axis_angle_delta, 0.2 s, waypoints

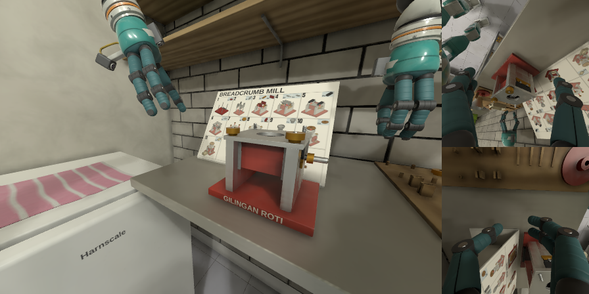R 356 -450 150, -1 3 -100, -65 76 3, 42, tips 0 -30 145, 12 29 146, -12 29 146. L 515 -44 196, -14 -40 -91, 94 -34 0, 126, tips 0 75 146, 12 -74 146, -12 -74 147. Base. Head -20 14. Camera 196 -32 186, 91 -33 -24, -34 -94 0

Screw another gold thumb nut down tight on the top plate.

right position: -0.3 -6.1 -1.1; rotation: -0.40 -0.11 0.91 0.7; gripper: 4.2; thumb: 0.0 0.0 0.0; index: 0.0 0.0 0.0; middle: 0.0 0.1 0.0
left position: 0.0 0.1 0.0; rotation: -0.22 -0.51 0.83 0.5; thumb: 0.0 0.0 0.0; index: 0.0 0.0 0.0; middle: 0.0 0.0 0.0
base: 0.0 0.0 0.0
head: 0.0 -0.4
